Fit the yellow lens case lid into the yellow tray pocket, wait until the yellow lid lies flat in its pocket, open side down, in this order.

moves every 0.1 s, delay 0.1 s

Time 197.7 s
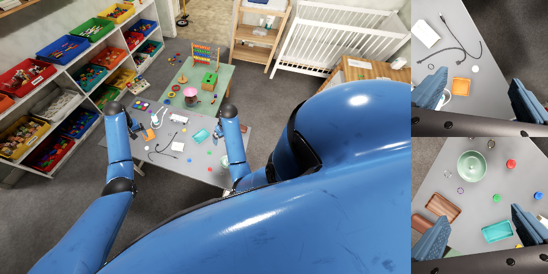C558 R525683360500600500413500450094e539648285 L411672353500600500413500450094e432626277

hold
B500501499
B502505496
B504511491
B505516487
B507521483
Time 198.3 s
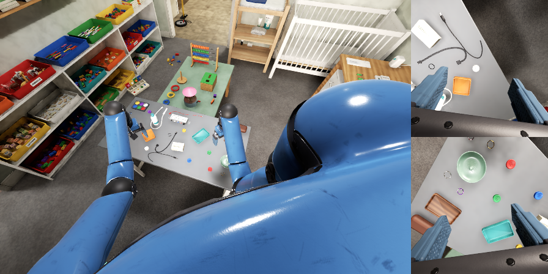C558 R525683360500600500413500450094e537648284 L410672353500600500413500450094e430626277

B509527479
B511532475
B512535472
L499500500 B514539468
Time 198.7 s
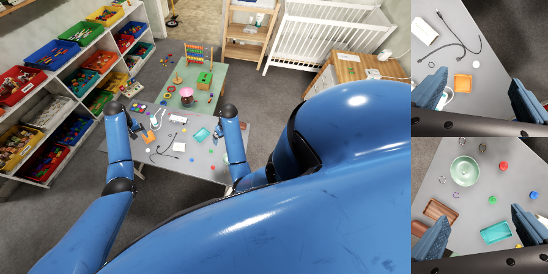C558 R525683360500600500413500450094e537648284 L411672353500600500413500450094e430626278

B516544464
B518548461
B518551459
B520554456
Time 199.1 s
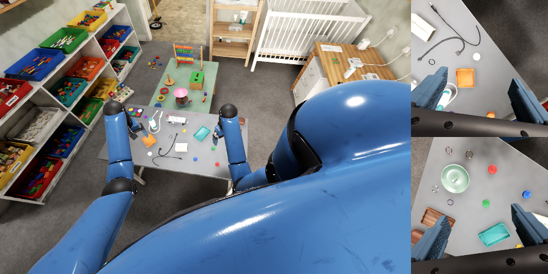C558 R525683360500600500413500450094e537648284 L411672353500600500413500450094e429626278

B521558453
B522560451
B523562449
B525564448
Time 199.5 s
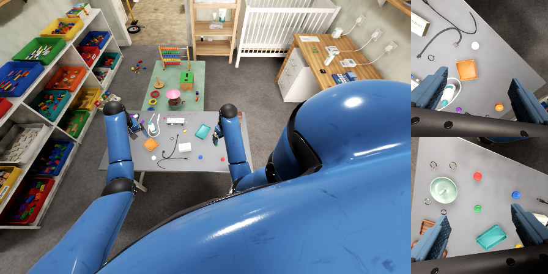C558 R525683360500600500413500450094e536648284 L411672354500600500413500450094e429626279

B525565447
B525566446
B525567446
B525567445
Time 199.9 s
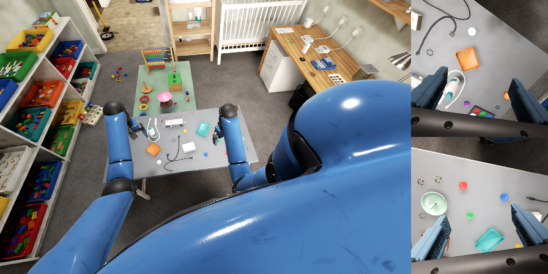C558 R525683360500600500413500450094e537648284 L411672353500600500413500450094e429626278

B525567445
B525566446
B525565446
B524564448
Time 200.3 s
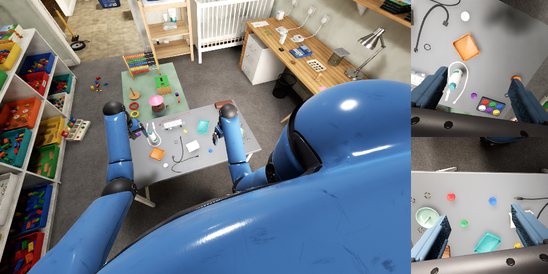C558 R525683360500600500413500450094e537648284 L411672354500600500413500450094e429626279

B523562450
B522560451
B521558453
B520555455
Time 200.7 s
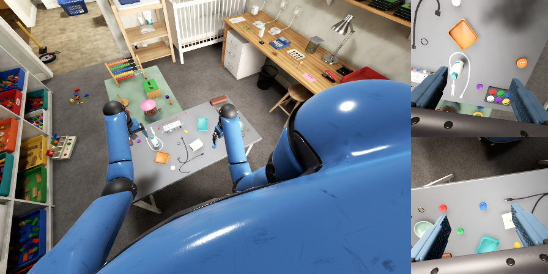C558 R525683360500600500413500450094e537648284 L411672353500600500413500450094e430626278

B519551458
B517548461
B516544464
B514540468
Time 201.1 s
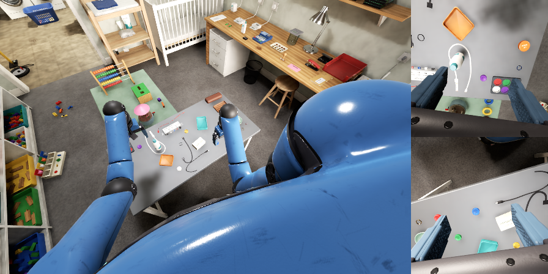C558 R525683360500600500413500450094e540648285 L411672353500600500413500450094e433626278

B513535472
B511531475
B509526478
B507521482
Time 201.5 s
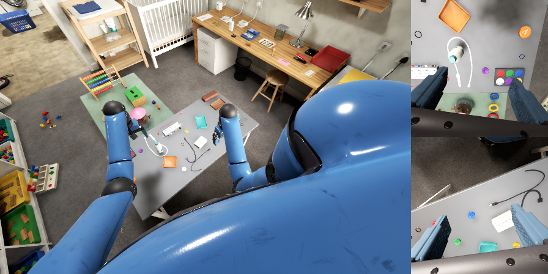C558 R525683360500600500413500450094e539648285 L411672353500600500413500450094e432626278

B505516487
B503511492
B502506496
hold
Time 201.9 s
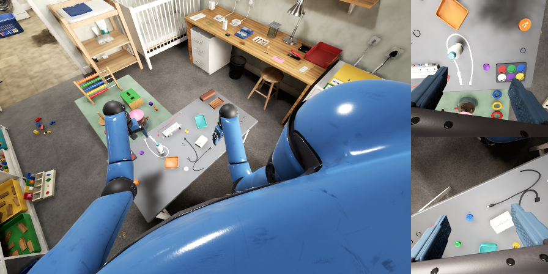C558 R525683360500600500413500450094e540648285 L411672353500600500413500450094e432626278

hold
hold
R494500510500500500460 L495497500500496500460
R487499520500500500460 L487494499500491500460
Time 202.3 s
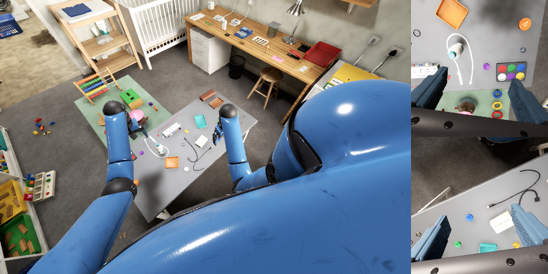C558 R525683361500600500413500450094e538648287 L411672353500600500414500449094e431626277

R480497529500500500460 L480491499500486500460
R474496534 L477490499500484500500
R471494536500500500462 L476489499500483500462
R470492536 L476488498500482500500
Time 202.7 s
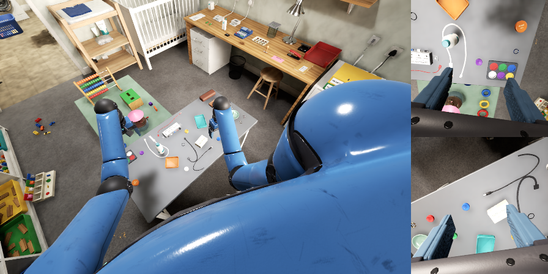C558 R515682374500600500413500450065e534644302 L402668353500600500427500432065e427624279

R469489535 L476488496500482500500
R467486533 L476487495500482500500
R465484530 L476487495500482500500
R464483527 L475488495500482500500
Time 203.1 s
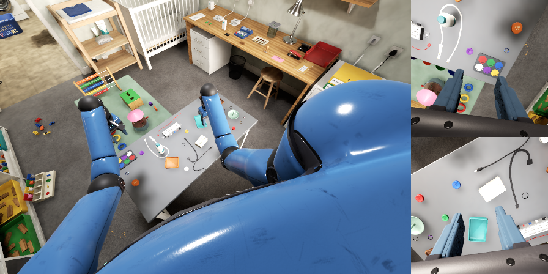C558 R501677389500600499413500450049e525635318 L391662351500600500449500414049e421621280

R463481525 L475488494500482500500
R463479524 L476488493500482500500
R463477521 L476487493500482500500
R463476518 L476487492500482500500
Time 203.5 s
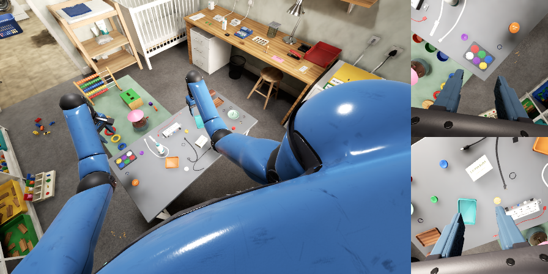C558 R484668401500600499413500450049e515623331 L380657349500600500475500403049e415617280

R466476514 L478488492500483500500
R470477510 L480489493500485500500
R477482507 L485492494500488501500
R484487505 L490494495500492501500
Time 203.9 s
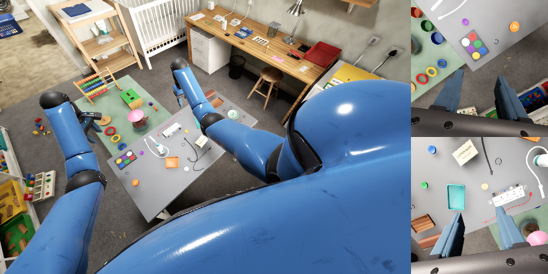C558 R470658407500600500413500450049e506611338 L370652346500600500500500400049e411615280

R492493502 L496496497500496500500
hold
hold
hold
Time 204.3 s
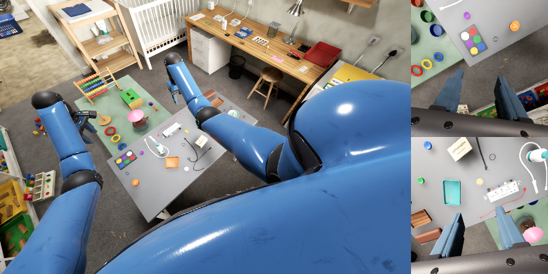C558 R466656407500600500413500450049e505609339 L369651345500600500506500400049e410614279

L500500500
R500501500 L499501500
R500504500e501505500 L500504500e500503501
R501508500e501510499 L500508500e500508501
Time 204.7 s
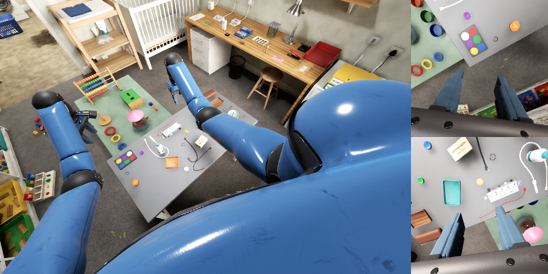C558 R466656407500600500413500450049e505610339 L368651345500600500505500400049e410615280

R501512500e501515500 L500512500e500513501
R500516500e500518500 L500516500e500517500
R500520500e500521499 L501520500e500520500
R500524500e500522499 L500524500e501521500
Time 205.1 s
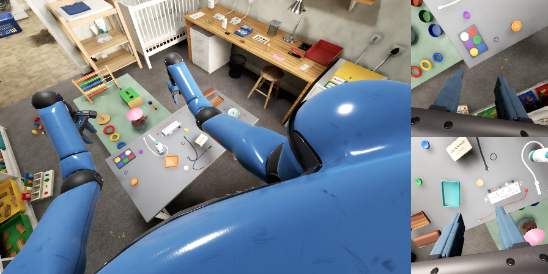C558 R466656407500600500413500450049e505611338 L368651345500600500505500400049e410615280

R500526500e501522499 L500526499e501522499
R500523500e500521499 L500524499e501521499
R500520499e500521499 L500520500e500520500
R500519499e500521499 L500519500e500520501
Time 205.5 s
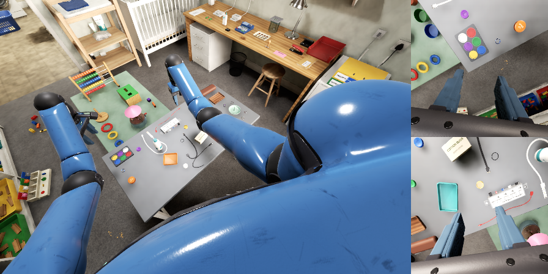C558 R467658407500600500413500450049e505611338 L368653345500600500505500400049e410616279

R500520500e500521500 L500519500e500520500
R500520500e500521500 L500520500e500520500
R500519500e500521500 L500519499e500520500
R500520500e500521500 L501520499e500520500
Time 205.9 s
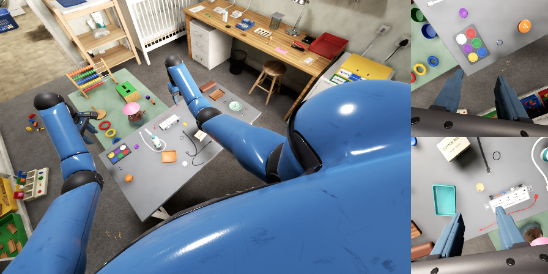C558 R466658407500600500413500450049e505611338 L368653345500600500505500400049e410616279

R500519500e500521500 L501520500e500520500
R500519500e500521500 L500520500e500520501
R500520500e500522500 L500520500e500520500
R500522500e501522499 L500521500e500521500
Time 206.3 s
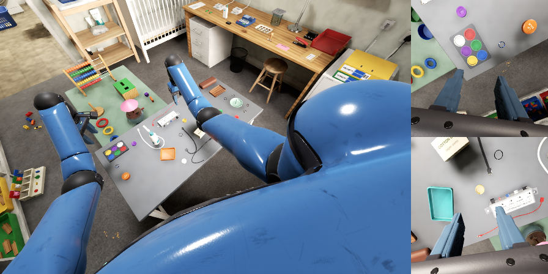C558 R466657407500600500413500450049e505611338 L368653345500600500505500400049e410616279

R500521500e501522499 L500521500e500521500
R500520500e500522500 L500521499e500521500
R500521500e501522499 L500521499e500521500
R500521499e501522499 L500520500e500520500
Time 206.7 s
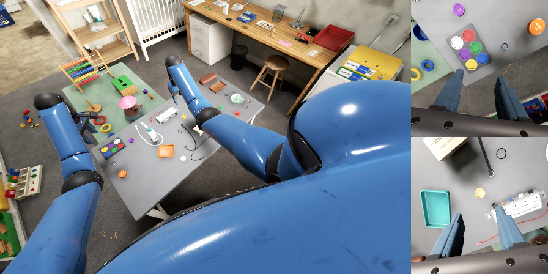C558 R466657408500600500413500450049e505610338 L368653345500600500505500400049e410615279

R500521499e501521499 L501520500e500520500
R500519500e500520500 L501519500e500519500
R501519500e500520500 L500519499e500519500
R501519500e501520500 L500519499e500519500
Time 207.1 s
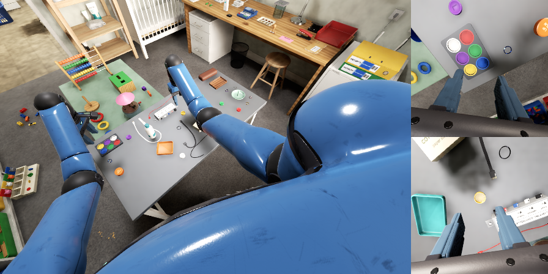C558 R466658407500600500413500450049e505611338 L369653345500600500505500400049e410616279

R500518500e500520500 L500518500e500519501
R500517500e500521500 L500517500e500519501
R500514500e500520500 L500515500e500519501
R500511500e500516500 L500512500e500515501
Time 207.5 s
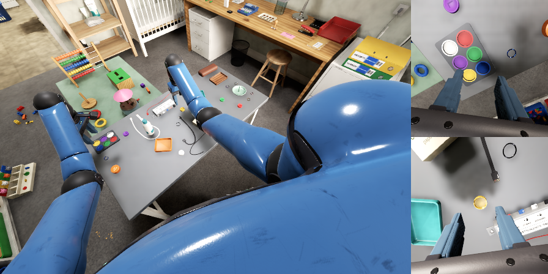C558 R467657407500600500413500450049e505611338 L368652345500600500505500400049e410615280

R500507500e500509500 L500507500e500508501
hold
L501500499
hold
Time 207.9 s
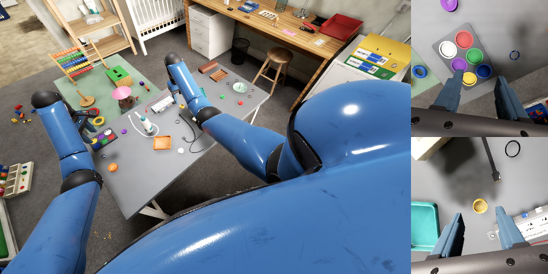C558 R466656408500600500413500450049e505609339 L368651345500600500505500400049e410614280

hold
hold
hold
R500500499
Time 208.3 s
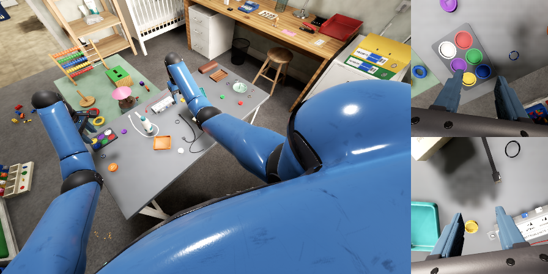C558 R466656408500600500413500450049e505609339 L369651345500600500505500400049e410614280

B502498502
B508494506
B513490511
B515489512
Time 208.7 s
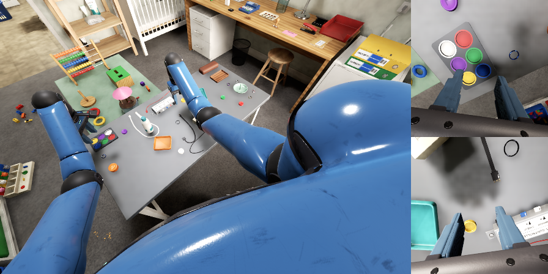C558 R466655408500600500413500450049e504610341 L368651345500600501505501400049e410614281

B511491509
hold
L500498497500500500500
hold
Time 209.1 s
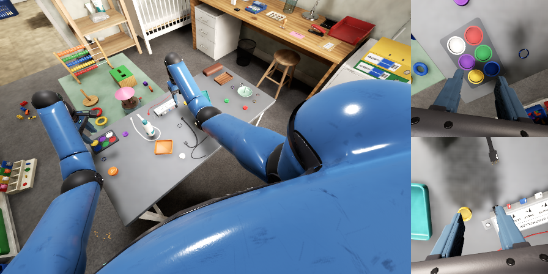C558 R466657407500600499413500450049e505609337 L369651344500600500505500400049e410614278

hold
hold
hold
hold
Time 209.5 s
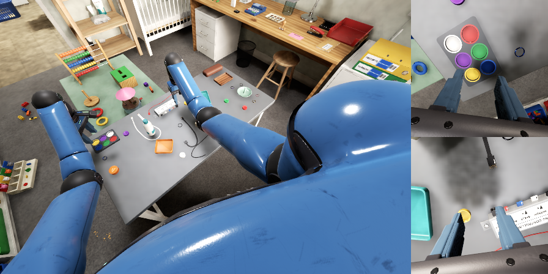C558 R466656407500600500413500450049e505609338 L368651345500600500505500400049e410614279

hold
hold
hold
R505503507
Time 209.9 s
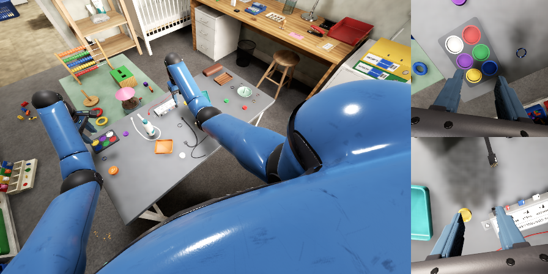C558 R466656408500600500413500450049e505609339 L368651345500600500505500400049e410614280

R510508514
R512513516
R511517514501499500500
R507518508
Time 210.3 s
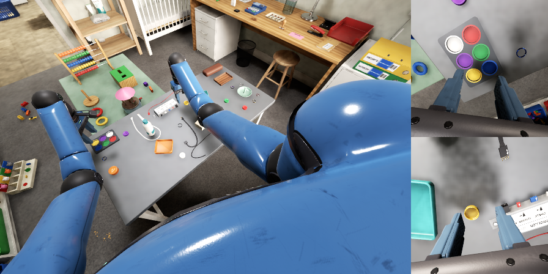C558 R470660413500600500413500450049e507606342 L368651345500600500505500400049e410614280

R503516503
R500511501
R500507501
R500504500
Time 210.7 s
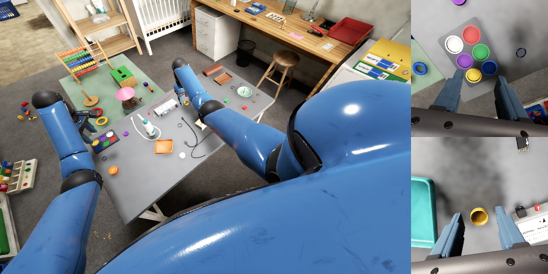C558 R472667415500600500414500449049e507605343 L368651345500600500505500400049e410614280

hold
hold
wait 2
R500500500500500500473
hold
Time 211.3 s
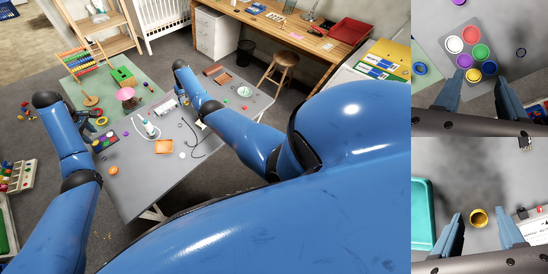C558 R472668415500600500414500449049e507605343 L368651345500600500505500400049e410614280

hold
hold
hold
hold
hold
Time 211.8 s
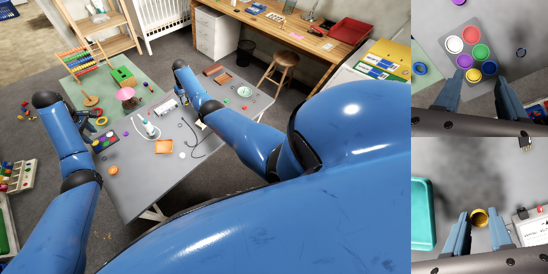C558 R472668415500600500414500449027e507605343 L368651345500600500505500400049e410614280

hold
R500499500499500501492 L501500500
R499493499498500503500 L505500503503498497500
R498486497497500506500 L510500507506497494500
R497483494495500510504 L515499509508496492500
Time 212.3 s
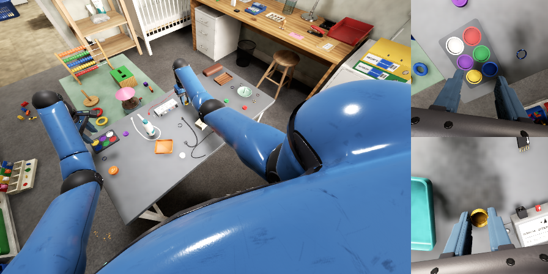C558 R471665414497600498414497449027e508605343 L370651346503600503507503400049e410615279

R495482493492500513500 L518497511510494490500
R493481491491500514500 L520495511511494489500
R492479489491500515500 L521494511511494488500
R492478486491500516500 L521492510510494487500
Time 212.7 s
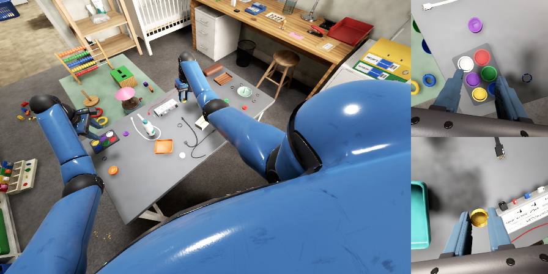C558 R469657411477597487417474451027e513606345 L378650351517597519517516403049e410618276

R491477484490500516500 L522490509510494486500
R490477483490500515500 L522488508510494486500
R489476481491500515500 L522487507509495486500
R488475478491500516500 L521484506509496485500
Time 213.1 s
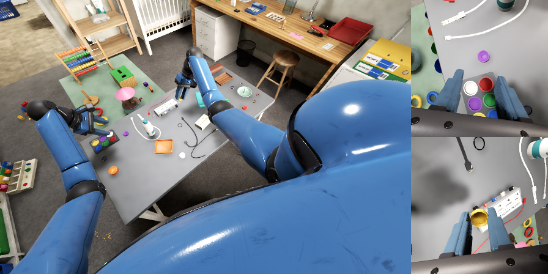C558 R464647404456586474426449457027e517609344 L388645355534587535530525408049e411622272

R487474476491499516500 L522482505508496485500
R486473475490499516500 L522480503507496485500
R486472473490500516500 L522479501507497484500
R485471471491500515500 L521478499507498483500
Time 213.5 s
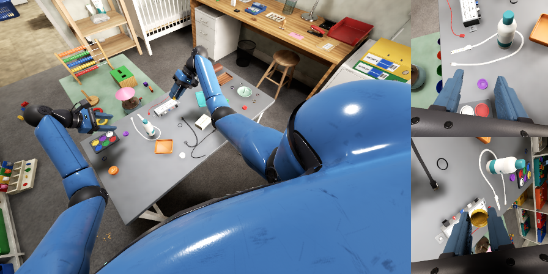C558 R458635393437568463441427465027e520615340 L398637357550572548542528414049e412625269

R484471469491500516500 L521476498506498483500
R483470467490500516500 L521475496506498483500
R482469465490500516500 L520474495506499483500
R481468463490500516500 L520473492505500483500
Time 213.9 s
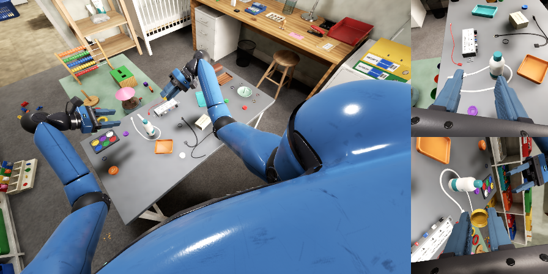C558 R451622379423546456460411477027e521623333 L407626356565552556552523418049e413629265

R481468461490499516500 L519472491504501483500
R481468461491500515500 L519472489504502483500
R480469461491500515500 L519470487504502483500
R482471463492500514500 L518470485503503483500
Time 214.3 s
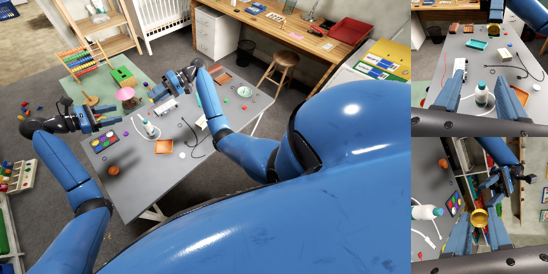C558 R443608362415521451482402489027e520631323 L416613351576530557556515418049e415632261

R484474466493500512500 L518471484502504483500
R487480474494500509500 L517473485502504484500
R491487482496500506500 L515476486502505486500
R496493491498500504500 L514481490501504490500
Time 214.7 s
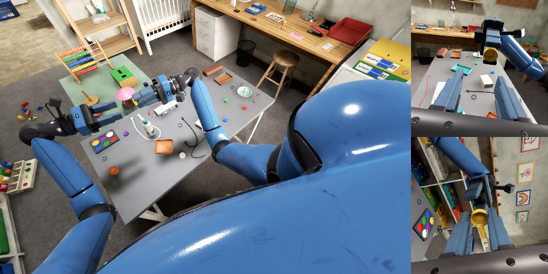C558 R437597349414502449498400499027e519635316 L424601345584508553553504416049e418635258

L512488495501502493500
R500500500 L508494498
L503498500500501499500
hold
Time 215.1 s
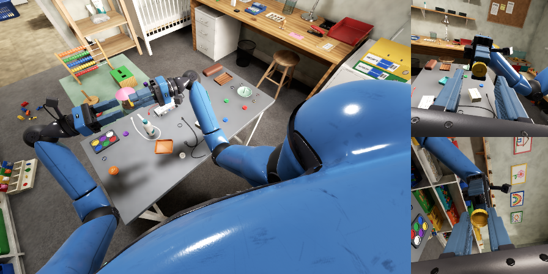C558 R436596347414500450500400500027e519636315 L428596343586500551551500414049e419636257

hold
L506500504
L513500508
L515500509
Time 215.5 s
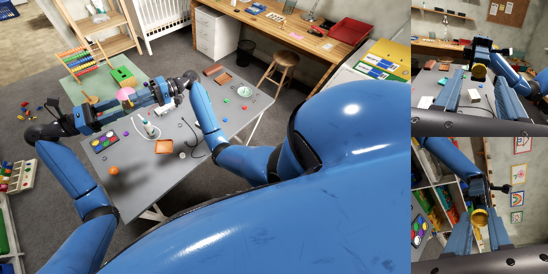C558 R436596347414500450500400500027e520636315 L430596344586500551551500414049e421636258

L514500508
L511500506
L507500504
L503499502
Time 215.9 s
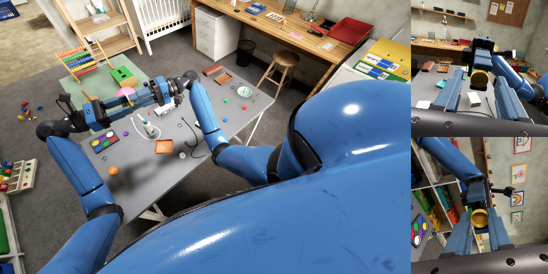C558 R436596347414500450500400500027e519636315 L435596347586500550550500414049e422636259

hold
hold
L500500500501500500473
hold
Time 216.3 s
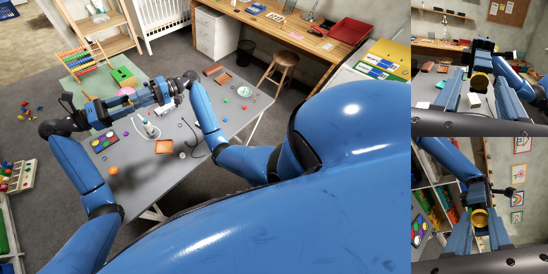C558 R436596347414500450500400500027e519636315 L436596348586500550550501414049e422636259

hold
hold
hold
hold
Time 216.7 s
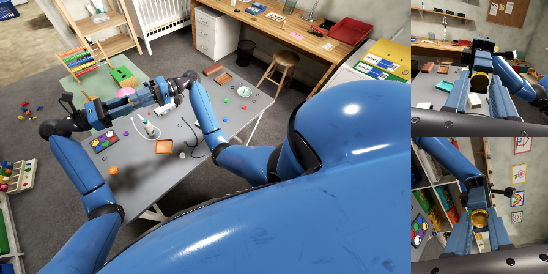C558 R436596347414500450500400500027e519636315 L436596348586500550550501414027e423636259

hold
hold
L500500500500500500492
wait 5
R500499499500500500516
hold
hold
R500500500
R500500500
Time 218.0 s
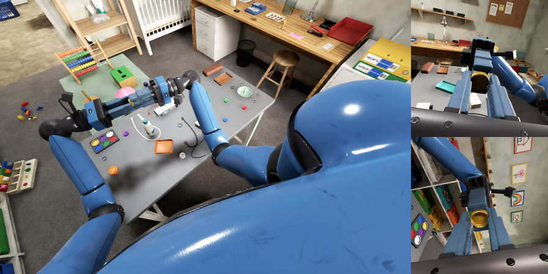C558 R436596347414500450500400500041e519636315 L436596348586500550550501414027e422636259

L500499499
R506500503
R517500509
R522500513 L496502502499499502500
